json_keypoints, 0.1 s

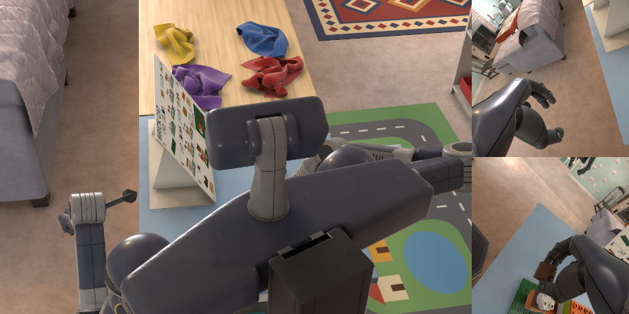R 339 -249 909, 0 0 -100, 43 90 0, 26, tips 15 26 124, 23 67 125, 5 66 125, -10 40 58, -21 39 52. L 482 199 963, 0 0 -100, -100 0 0, 43, tips 15 -18 124, 24 -76 125, 6 -75 125, -10 -41 66, -21 -39 60. Base. Camera -592 418 2138, 65 -37 -66, -51 -86 -1
{"right": {"points": [338.9, -249.1, 1028.7, 329.4, -269.8, 908.7, 349.2, -228.7, 908.7], "thumb": [15.4, 25.7, 124.2], "index": [23.0, 66.6, 125.3], "middle": [5.5, 66.1, 125.3], "ring": [-9.9, 40.4, 58.0], "little": [-21.1, 39.5, 52.4]}, "left": {"points": [482.9, 199.4, 1083.4, 450.8, 199.6, 963.5, 513.8, 199.4, 963.2], "thumb": [15.0, -17.7, 124.2], "index": [24.0, -75.9, 125.2], "middle": [6.1, -75.5, 125.1], "ring": [-10.1, -40.5, 66.3], "little": [-21.0, -38.8, 59.6]}, "base": [0.0, 0.0, 0.000]}

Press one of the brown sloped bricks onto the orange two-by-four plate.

{"right": {"points": [371.0, -273.7, 1055.1, 364.8, -287.9, 935.1, 377.8, -259.5, 935.1], "thumb": [18.2, 53.1, 114.7], "index": [21.5, 51.9, 120.5], "middle": [5.2, 51.4, 119.4], "ring": [-10.4, 40.8, 57.7], "little": [-21.1, 40.5, 51.4]}, "left": {"points": [483.0, 199.3, 1083.5, 450.6, 199.5, 963.7, 514.1, 199.2, 963.3], "thumb": [15.3, -17.0, 124.2], "index": [24.0, -75.6, 125.2], "ring": [-10.1, -40.5, 65.8], "little": [-20.7, -38.7, 59.7]}}
